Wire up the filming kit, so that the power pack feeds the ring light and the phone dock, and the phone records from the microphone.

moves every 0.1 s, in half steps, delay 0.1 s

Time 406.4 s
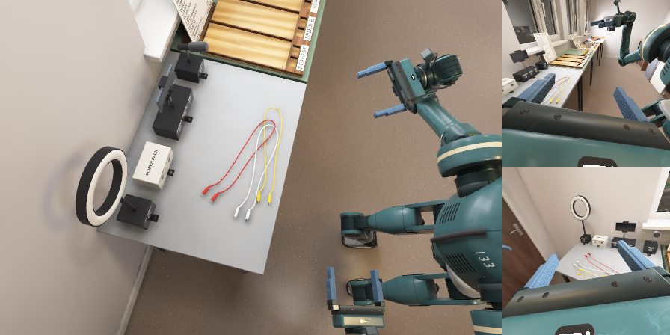C570 R585695369406518472471494595110e658754404 L572718261502509600598521496110e623758175

hold
B503499498
B510495494
B521489489
B532483484
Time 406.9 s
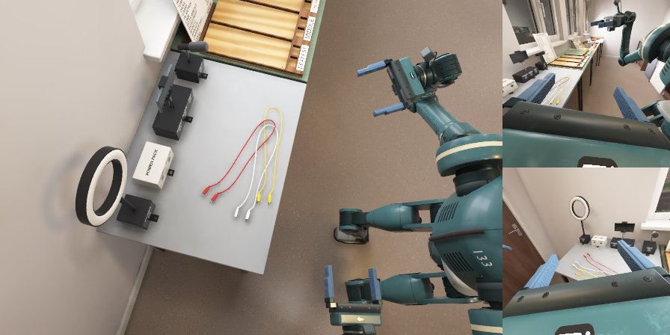C570 R583695372405518474473494596110e656754406 L568718264504509599598521494110e618758178

B541478479
B548475474
B553471471
B557469469
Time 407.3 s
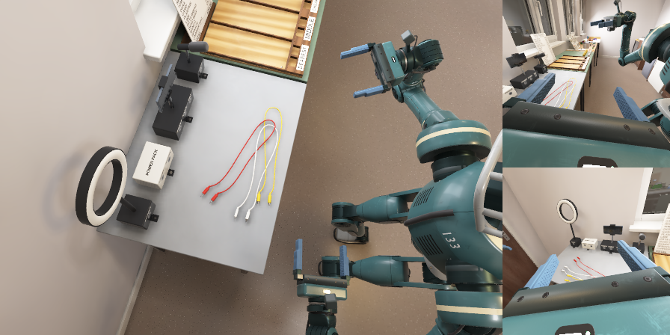C570 R570695389403518481480494598110e645754418 L548718282511509599597521487110e591758193

B559468468
B560468467
B558469468
B554471471
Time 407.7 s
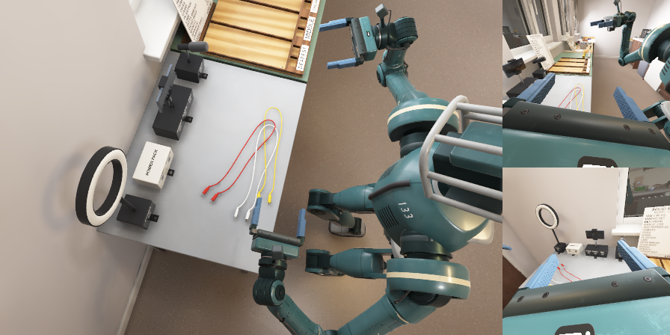C570 R558695409402518489488494599110e636754429 L526718305519509598596521479110e566758209

B547475475
B540478478
B531483482
B522489488
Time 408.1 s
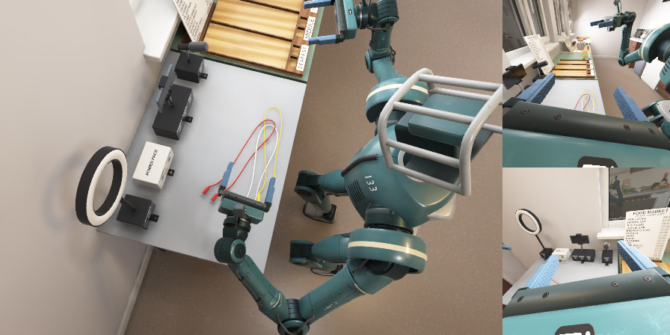C570 R547695430402518496495494600110e626754445 L508719328527510596594520472110e537758232

B511495494
hold
hold
hold
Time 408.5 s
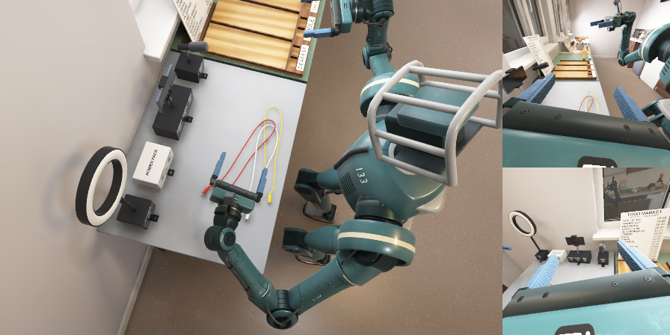C570 R546695432402518498496494600110e625754447 L506718331528509596593521471110e533758235

hold
hold
hold
R482508494499494498460
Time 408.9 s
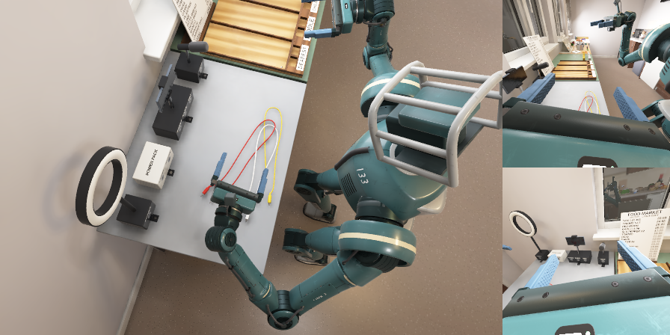C570 R546695432402518498496494600110e625754447 L506718331528509596593521471110e533758235

R463516487499486498460
R438526479497476497460
R420534473495468497460
R409538469493464495460
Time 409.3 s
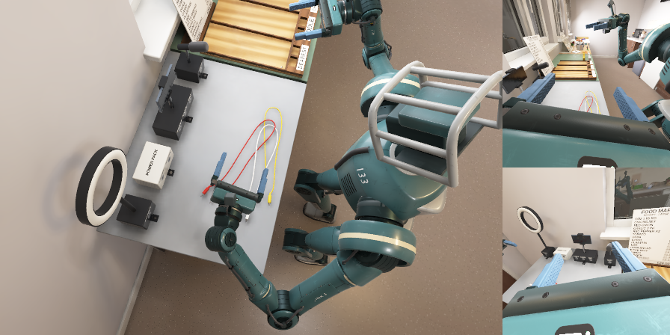C570 R534700428404520481480497598082e624753448 L506718331528509596593521471110e533758235

R408540468493464495460
R408542465495464494460
R410544461496462493468
R412546457498464491500e433474514
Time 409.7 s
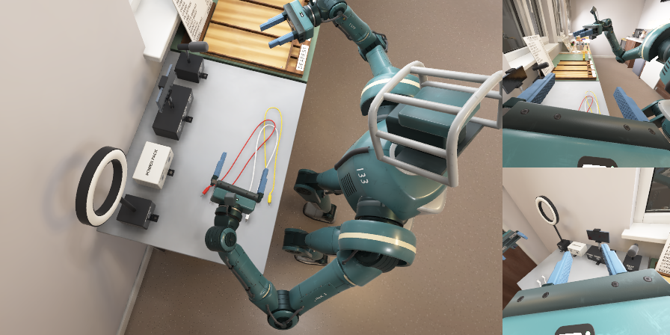C570 R515708420413523455455502589046e618746452 L506718331528510596593521471110e533758235

R415550451499466490500e408494499
R421552443501466486500
R426556437504466483500
R434556430507470481500
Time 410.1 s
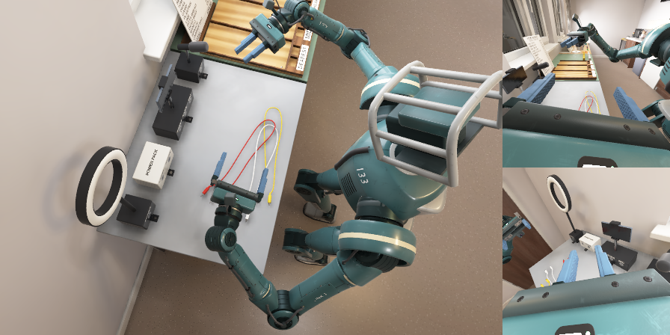C570 R498719409430531436434507575032e597746450 L506718331528510596593521471110e533758235

R440558425510472478500
R445558421513474478500
R450560419515478477500
R458560418515482480500
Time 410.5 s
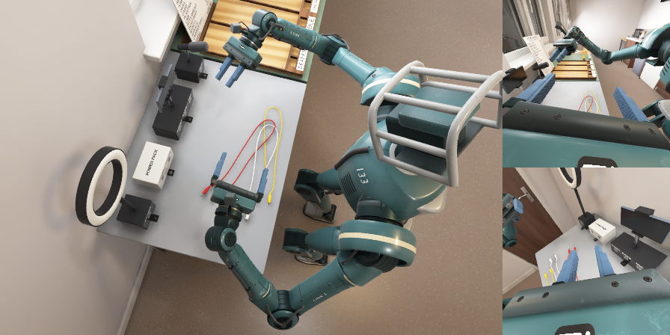C570 R488729395447544428423512563032e582746445 L506718331528510596593521471110e533758235

R465558417514484483500
R469558414516488484500
R472558411515490487500
R477558410516494492500
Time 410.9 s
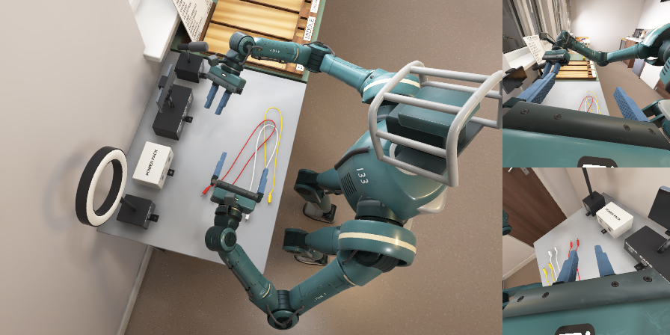C570 R480743374463559429418515555032e564745433 L506718331528510596593521471110e533758235

R482556410516498494500
R488556408516500497500
R491554408516500497500
R493554407516502497500
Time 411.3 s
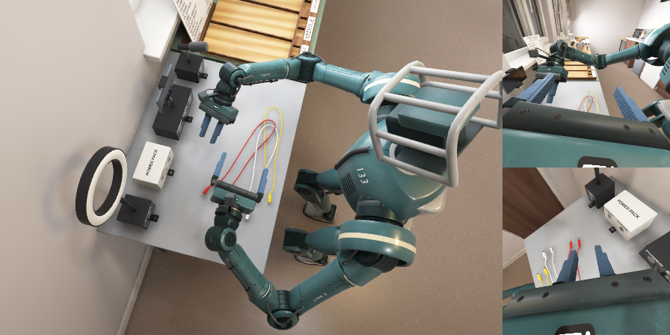C570 R477755355466569436418512556032e557746423 L506718331528510596593521471110e533758235

R491552408514502498500
R492554410516502497500e470510436
R492558413517502499500
R495564431519502497500
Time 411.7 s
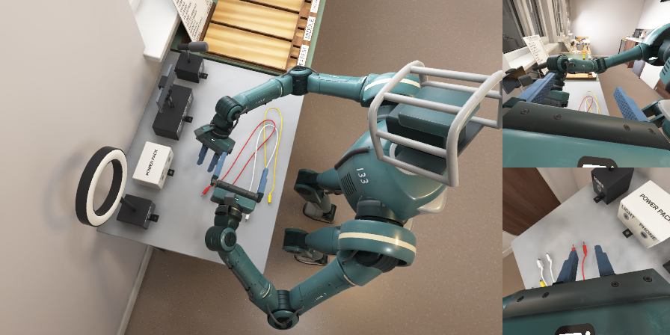C570 R475767336466576445419507559032e550748410 L506718331528509596593521471110e533758235

R497566459519502497500
R497560481517502499500
R499548493514502498500
R500528500
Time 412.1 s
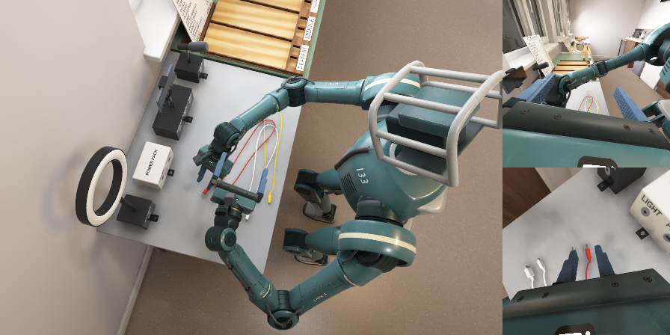C570 R474779330467583455420501560032e548749403 L506718331528509596593521471110e533758235

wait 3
R500500500
hold
hold
R502516499502500499493
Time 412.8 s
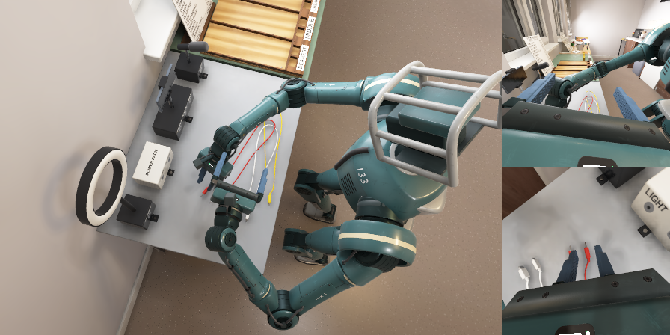C570 R474780330467583456420500560032e548749403 L506718331528509596593521471110e533758235

R502530496
R503542495
R502542496
R502536499
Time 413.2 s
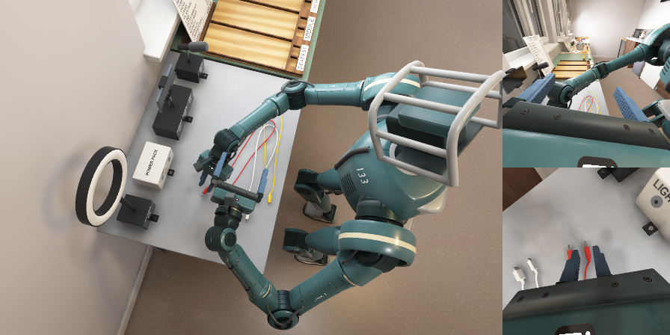C570 R475787329467584456420500560025e549752402 L506718331528509596593521471110e533758235

R500528500
R500524500
R500520500
R500512500
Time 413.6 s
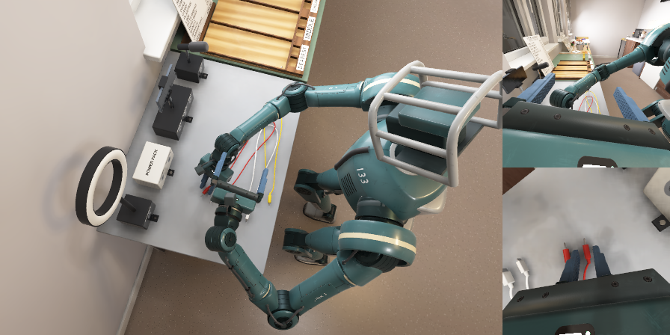C570 R475793329467584456420500560025e550754401 L506718331528509596593521471110e533758235

hold
R500504500
hold
R500504500500500500475
hold
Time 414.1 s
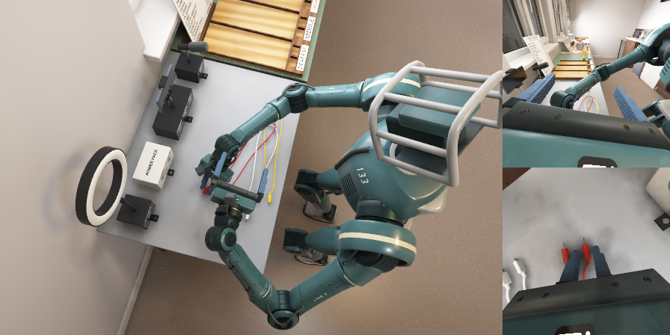C570 R475794329468584456420501560021e550754401 L506718331528509596593521471110e533758235

R498504501501500502500
hold
hold
hold
R497486503
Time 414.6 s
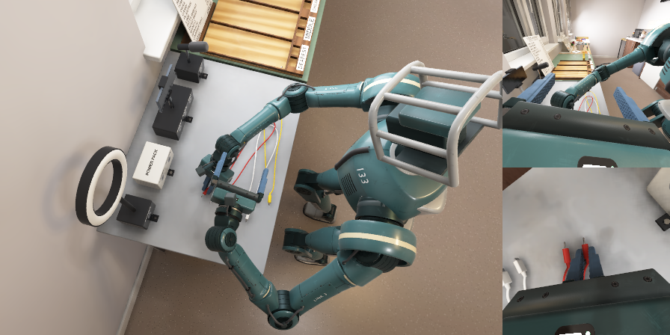C570 R475794328467584456420500560010e550754401 L506718331528509596593521471110e533758235

R498468507500502500500
R502450524497506500500
R508450550495512497500
R513464578492520496500
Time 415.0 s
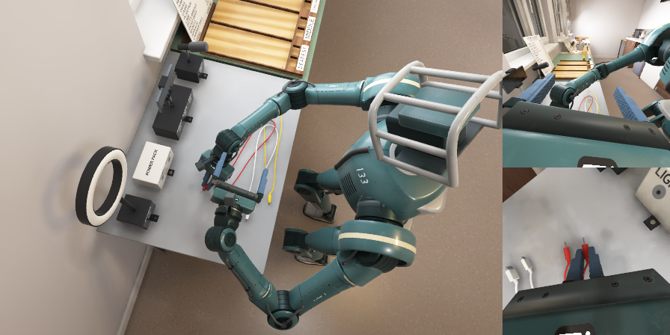C570 R475785334466583457423501564010e551752407 L506718331528509596593521471110e533758235

R516482597489526496500
R518494605489528496500e553520573
R518496605489526496500
R518496605489526496500
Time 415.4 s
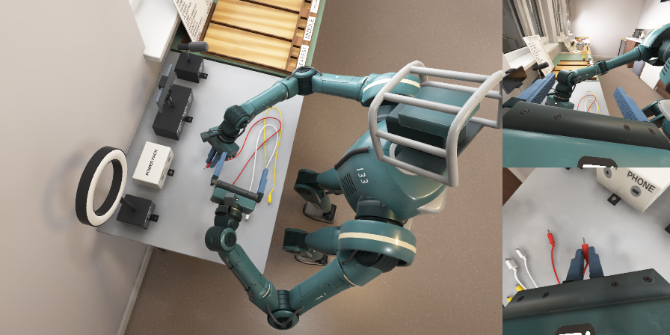C570 R479783355459581457437509577010e561754422 L506718331528509596593521471110e533758235

R518494605489526496500
R518496605491526495500
R516496606492528496500
R516494604490528498500
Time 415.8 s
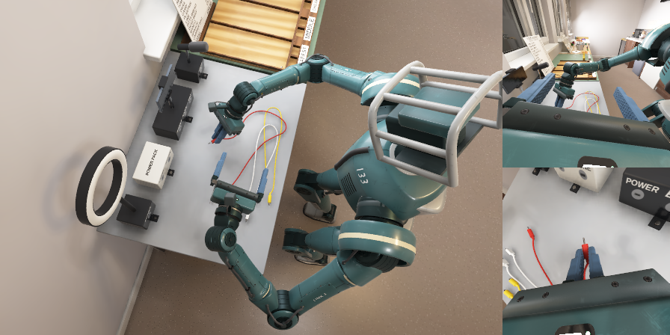C570 R482782377453579460453516587010e573754434 L506718331528509596593521471110e533758235

R516496606489528496500
R518496605489526496500
R516496609489528496500
R517496608492528496500
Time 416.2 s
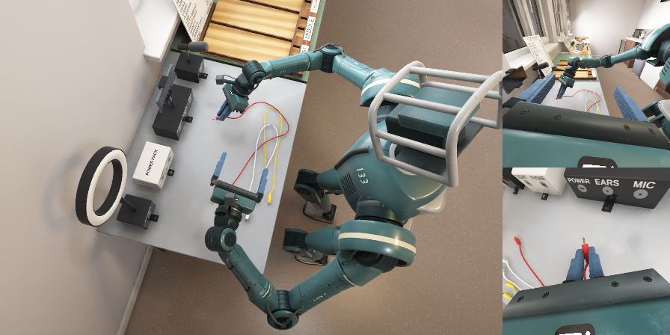C570 R486781400448577464472524593010e585752443 L506718331528509596593521471110e533758235

R517494608492528496500
R519494607489526496500
R517496608489528496500
R513498606490528498500
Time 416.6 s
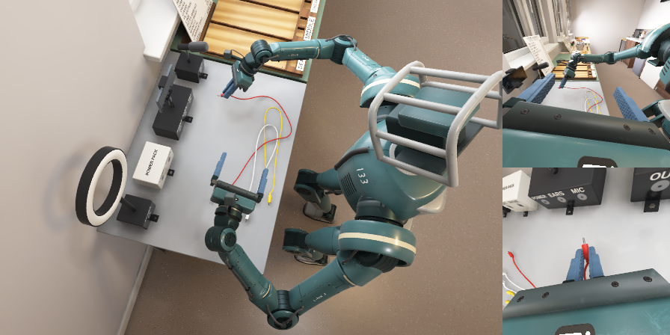C570 R490779423443576469491532594010e595748449 L506718331528509596593521471110e533758235

R507502601489530496500
R490512584489532496500
R470524561489530496500
R461528535492526496500
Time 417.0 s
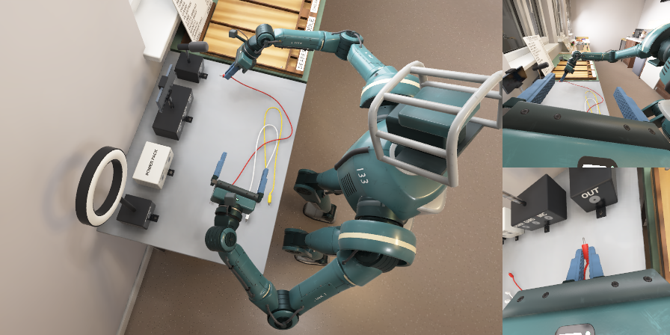C570 R488782440439576475513540591010e596747450 L506718331528509596593521471110e533758235

R464522520495520497500
R480512507497512500500
R491504502
R500502500500500500500
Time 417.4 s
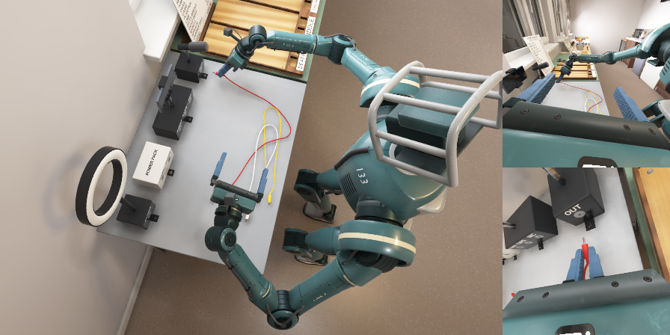C570 R483785443438576479522542588010e592749448 L506718331528509596593521471110e533758235

hold
hold
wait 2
R487498503
R475498508
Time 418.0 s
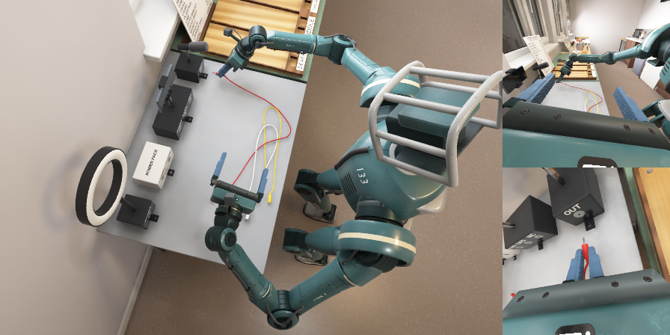C570 R482785443438576479522542588010e591749447 L506718331528509596593521471110e533758235

R468500509
R468500511
R471500509
R478500505
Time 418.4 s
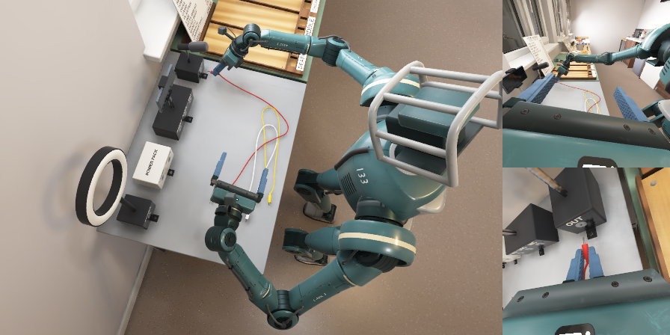C570 R476785445438576479522543588010e583748444 L506718331528509596593521471110e533758235

R488500502
hold
hold
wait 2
R495500504
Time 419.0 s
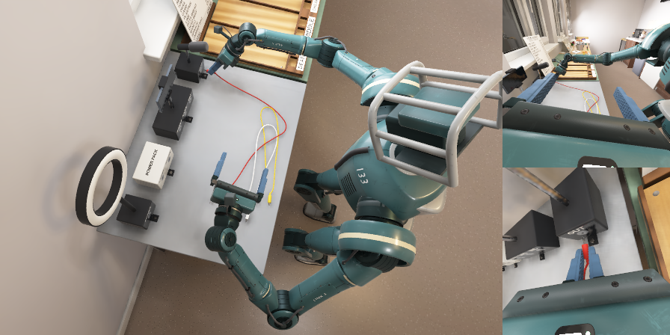C570 R474785445438576479522542588010e582748444 L506718331528509596593521471110e533758235

R490500503
R487500503
R487500503
R487500503
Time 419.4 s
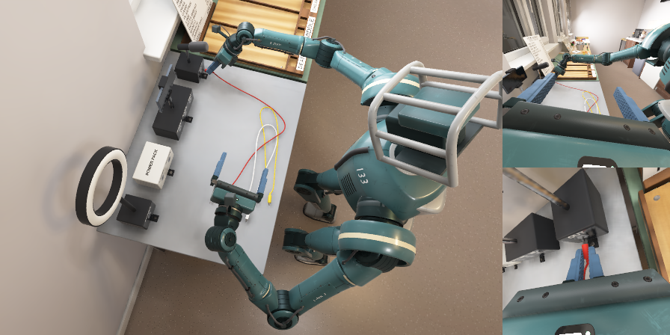C570 R472785446438576479522542588010e580748443 L506718331528509596593521471110e533758235

R485500504
R482498507
R480498507503502503500
R476496509502502506500
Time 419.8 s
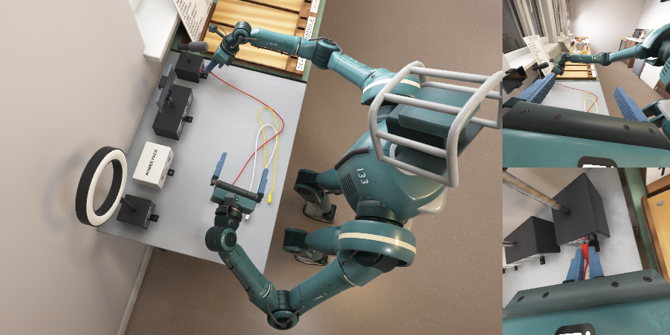C570 R469785446439576478521542588010e576747441 L506718331528509596593521471110e533758235

R472496510504504507500
hold
R481496508
R481496508501504507500
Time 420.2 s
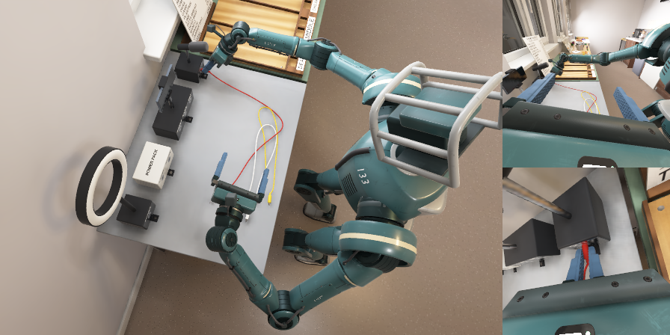C570 R468785447439576479521542588010e574747440 L506718330528509596593521471110e533758235

hold
R482496507
R487496506502502506500
R494496505501502504500
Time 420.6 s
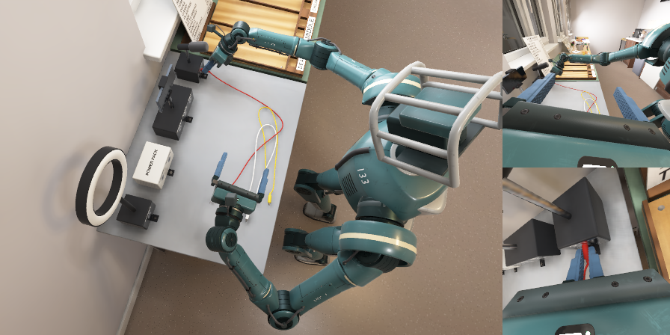C570 R468785447439576478521542588010e574747440 L506718330528509596593521471110e533758235

R500498503500502503500
R504498502
R504498502500500500500
hold
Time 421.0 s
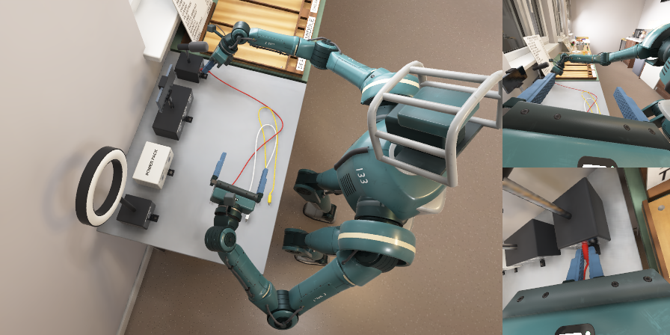C570 R468785447438576478521543588010e575747441 L506718331528509596593520471110e533758235

hold
R503498500500500500511
hold
hold
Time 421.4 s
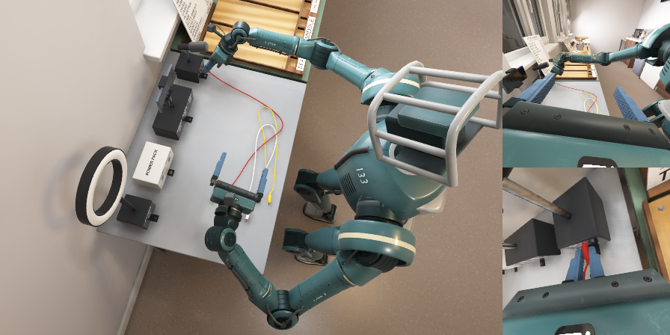C570 R468785447438576478521542588021e575747441 L506718331528509596593521471110e533758235

R503500500
hold
hold
hold
R514490501 L496500498499496508500
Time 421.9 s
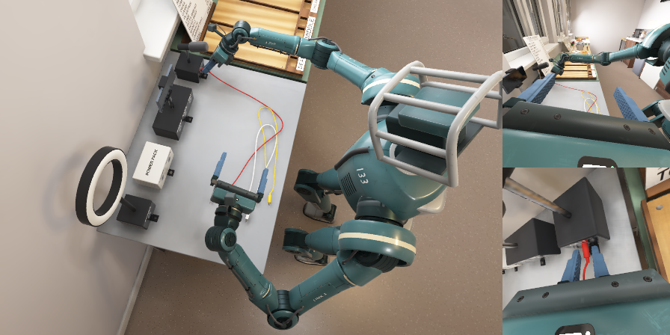C570 R469785447438576478521542588021e575747441 L506718331528509596593521471110e533758235

R531478503 L492502496498492520500
R545466501501498502500 L491502495497490528500
R555460494501494502500 L486502496496488532500
R564456480506484501500 L485502494495486535500
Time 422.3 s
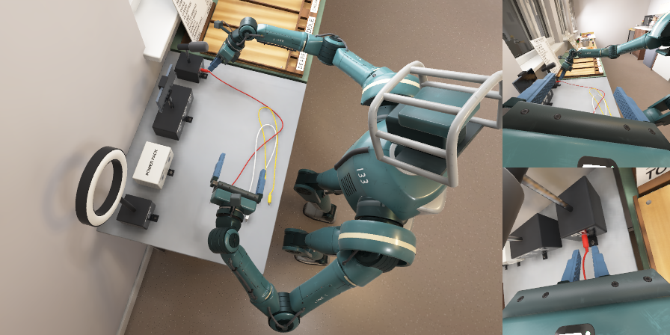C570 R476780447438576478520542589021e582746445 L504719330520514597591534476110e534757233

R569454464510474502510 L485500494497486537500
R557462437511468504500 L485502494497486537500
R536474415511468504500 L484502493497486537500
R513486398510472502500 L484500493497486537500
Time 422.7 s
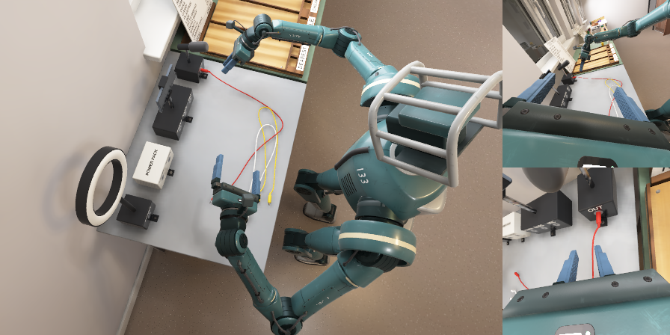C570 R489771435441576472500534594031e595743451 L500719329503521598579559485110e535756229

R500496391507476502500 L484500493497486537500
R492500387507478502500 L484500493497484537500
R489500390507478502500 L484500493497484537500
R490498391507478502500 L484498493495486535500
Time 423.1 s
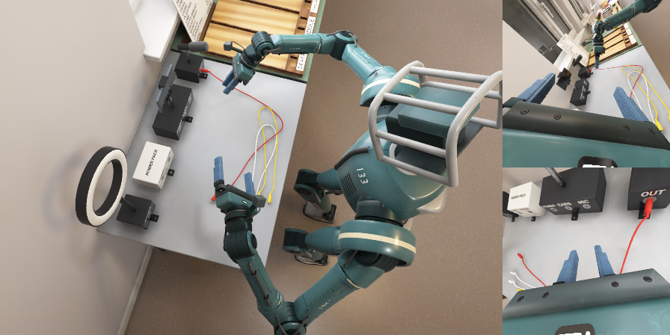C570 R488770412445577468484528595031e589746448 L497719327487522597562578491110e538755226

R491502390507478502500 L484500493495486535500
R490502388508478504500 L484498493497486537500
R490500391508480504500 L485498492497486537500
R491500390508480504500 L484498493497486537500
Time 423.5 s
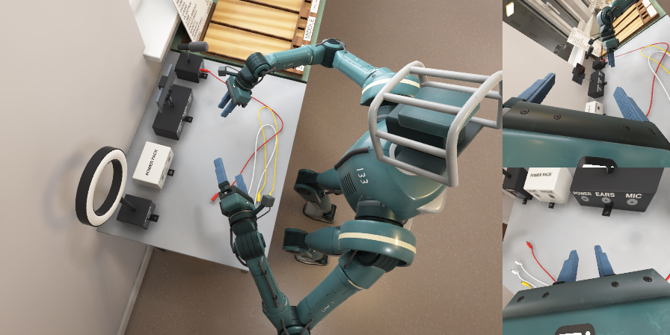C570 R487770392448578464471523593031e582748444 L494719326473519594543590494110e539755224

R491500390507478502500 L484496493497486537500
R492500394507478502500 L485496492495486535500
R492500394507480502500 L485496492495486535500
R491502390508480504500 L486498493497486537500
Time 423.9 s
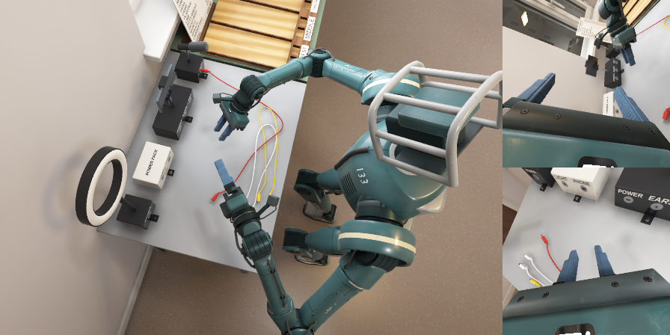C570 R485770366453579461455517588031e567751432 L490718324458512590515599494110e543757222

R491502393508478504500 L486496493497486537500
R491502393508478504500 L488496492494486536500
R493500391508478504500 L488496492494486536500
R494502393508480504500 L488496492493488535500
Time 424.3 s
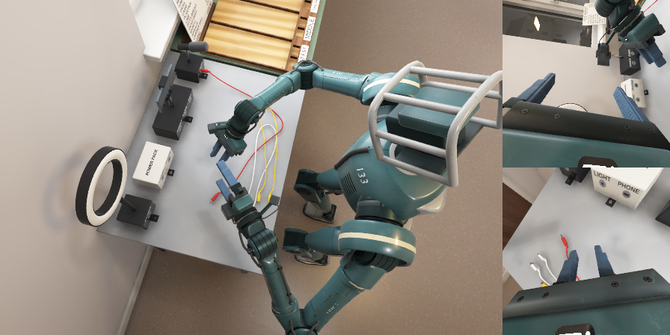C570 R483771343458581459441510580031e556750418 L488717322447502585489599491110e547760222

R492506397508478504500 L488496492493488535500
R495522416510474502500 L491496492491488536500
R497538440511470504500 L491496492491488536500
R500546469511472504500 L492496494491488536500
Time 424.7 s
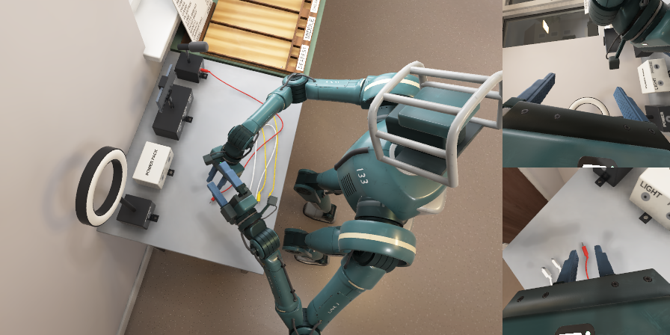C570 R482774327463583457429505570031e549748407 L486716321441493580467593484110e549762223

R501542489508478504500 L492496494491488536500
R502526499504488502500 L492496494488488536500
L492496494488490536500
L494496492488490536500
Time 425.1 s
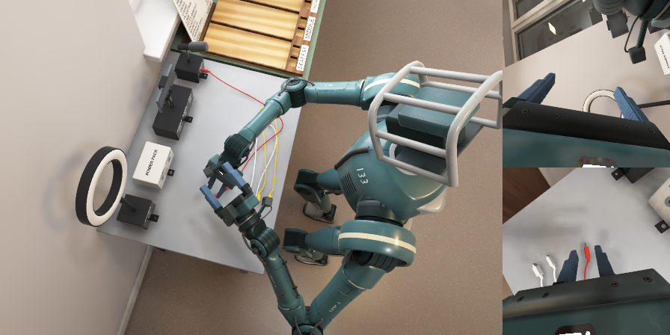C570 R482781324467584457420500560031e548749404 L484715319437482576444578472110e552765223

R500500500 L495496494488490536500
L495496494487490534500
L495496494484490534500
L496496493484488534500
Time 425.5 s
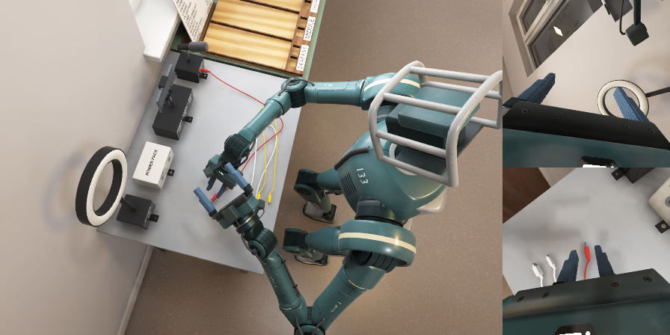C570 R482781324467584457420500560031e548749404 L483715318437473573429558461110e554766223

L498496494485490536500
L499498496484490534500
L496498495484490534500
L496498495484490534500
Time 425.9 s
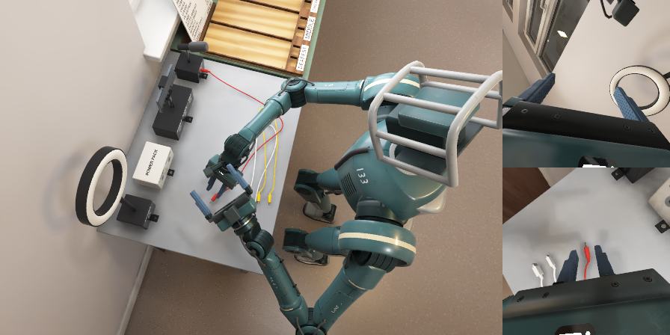C570 R482781324467584457420500561031e548749404 L482714317440465572420533449110e555766222

L498496494484490534500
L499496496484488534500
L499496496484488534500
L499498496484490534500
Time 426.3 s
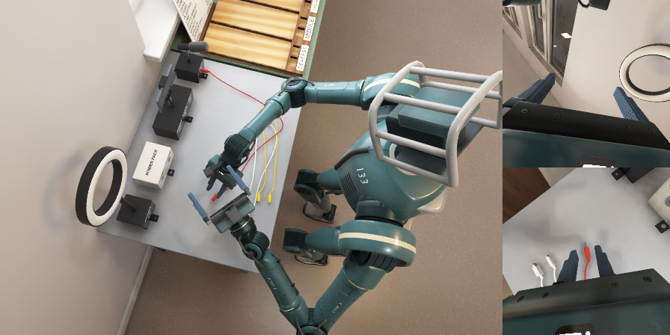C570 R482781324467584457420500561031e548749404 L482713316443459572420506440110e556767223

L498498494484490531500
L498498494484490531500
L499498496484490534500
L499498496484490534500
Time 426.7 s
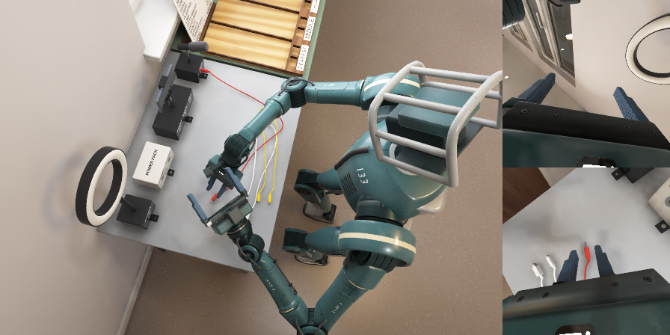C570 R482781324467584457420500561031e548749404 L481713314449454573426480435110e556767222

L499498496484488534500
L499498496484488534500
L499498496484490534500
L499498496484492534500
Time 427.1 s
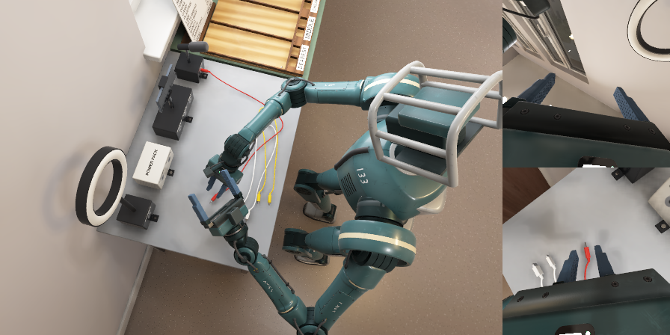C570 R482781324467584457420500561031e548749404 L481713314455451574440455434110e556767223

L499498496483492535500
L499498496483492533500
L502498496484492534500
L502500496483492535500
